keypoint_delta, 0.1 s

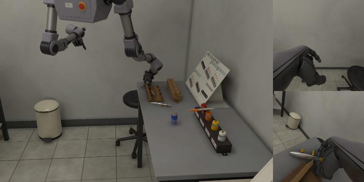R 95 823 1914, -2 100 1, -42 -2 91, 1, tips 15 33 108, 21 53 110, 5 44 64, -12 41 57, -27 39 52. L -412 573 2075, 42 88 20, 43 0 -90, 28, tips 15 -17 125, 23 -76 126, 5 -43 74, -11 -40 66, -27 -38 59. Base. Camera 826, 1 42 91, 100 -1 0

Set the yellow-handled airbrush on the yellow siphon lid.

R507475500490500498495500490t501506498i499494497m500501498r500501499l500500499 L500500500498500504502500495t500500500i500500500m500500499r500500500l500500500 B500500500
